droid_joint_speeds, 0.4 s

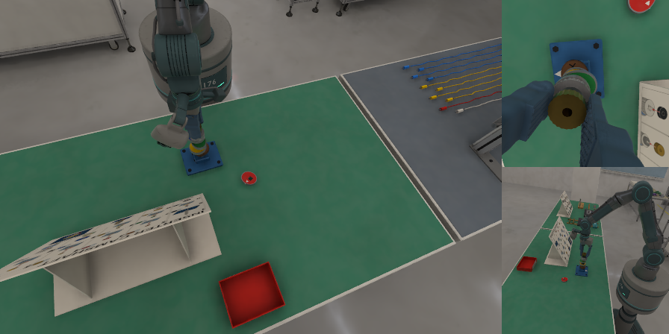R joints 30 22 116 0 42 99, 439 -236 169, -1 0 -100, 78 -63 -1, 32. Torso joints 204. Base. Camera 828 -401 746, -33 34 -88, 62 78 7

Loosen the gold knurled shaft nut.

[-0.07, -0.03, 0.05, 0.00, -0.02, -2.16, 1.00, 0.000, 0.000, 0.000, 0.000]
